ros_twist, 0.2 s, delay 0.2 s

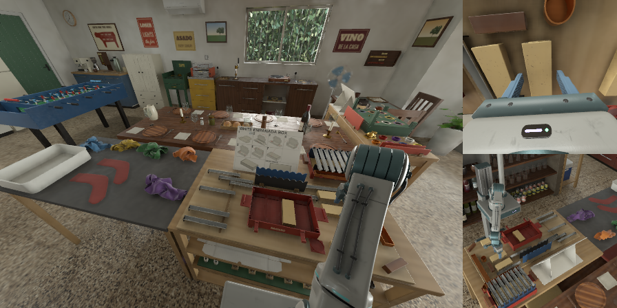R 566 -270 58, 0 0 -100, -100 1 0, 70. Base. Camera 9 167 726, 79 16 -59, 20 -98 0

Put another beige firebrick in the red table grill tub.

twist: {linear: {x: 0.002, y: 0.001, z: -0.007}, angular: {x: 0.00, y: 0.00, z: 0.00}}
gripper: {position: 0.070}
cmd_vel: {linear: {x: 0.000, y: 0.000}, angular: {z: 0.00}}
